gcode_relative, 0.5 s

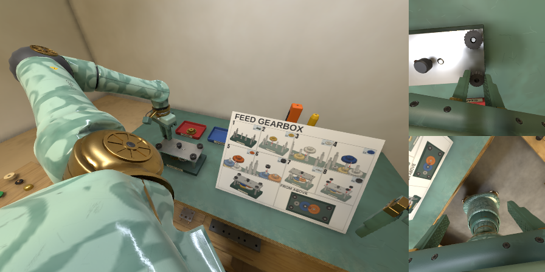R 410 -26 250, 0 0 -100, 0 -100 0, 110. L 229 625 98, 0 1 -100, -38 93 1, 25. Base. Head 62 39. Camera 131 76 524, 37 69 -63, 88 -47 0

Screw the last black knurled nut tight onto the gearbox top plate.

T2 G91 G1 X0.0 Y0.3 Z-0.2 A-0.4 B0.4 C-64.6 S0.0
